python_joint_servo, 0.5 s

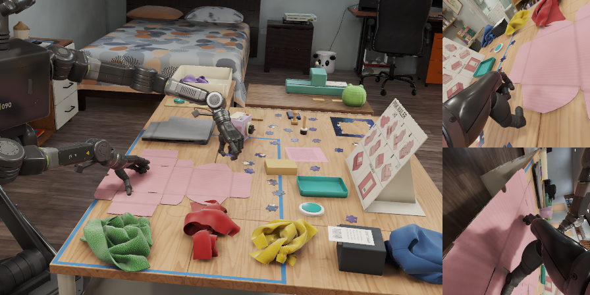R joints 71 7 -95 89 54 -32 -36, 426 195 738, 52 27 -81, -42 91 3, 96, tips 12 -37 105, 19 132 105, 4 130 108, -13 131 105, -31 123 86. L joints 65 61 -64 52 111 -49 -51, 589 514 769, 7 -4 -100, -90 42 -8, 27, tips 16 -18 106, 16 -75 107, 6 -43 75, -10 -40 66, -21 -39 60. Torso joints 220. Base. Camera 1499 -1044 1523, -48 80 -37, 85 53 4
right.servo_j([1.235, 0.126, -1.654, 1.562, 0.950, -0.561, -0.626])
right.gripper.move(0.096)
right.move_thumb(0.012, -0.037, 0.105)
right.move_index(0.019, 0.132, 0.105)
right.move_middle(0.004, 0.130, 0.108)
right.move_ring(-0.013, 0.131, 0.105)
right.move_little(-0.031, 0.123, 0.086)
left.servo_j([1.142, 1.057, -1.109, 0.905, 1.931, -0.856, -0.887])
left.gripper.move(0.027)
left.move_thumb(0.016, -0.018, 0.106)
left.move_index(0.016, -0.075, 0.107)
left.move_middle(0.006, -0.043, 0.075)
left.move_ring(-0.010, -0.040, 0.066)
left.move_little(-0.021, -0.039, 0.060)
torso.move(0.220)
base.move(0.000, 0.000, 0.000)

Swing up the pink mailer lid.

right.servo_j([1.221, 0.129, -1.666, 1.555, 0.945, -0.555, -0.628])
right.move_thumb(0.029, -0.033, 0.107)
right.move_index(0.032, 0.120, 0.113)
right.move_middle(0.004, 0.130, 0.109)
right.move_ring(-0.013, 0.130, 0.105)
right.move_little(-0.031, 0.124, 0.084)
left.servo_j([1.300, 1.031, -1.256, 1.154, 1.687, -0.749, -0.421])
left.move_thumb(0.017, -0.018, 0.106)
left.move_index(0.016, -0.076, 0.107)
left.move_ring(-0.010, -0.040, 0.065)
torso.move(0.219)
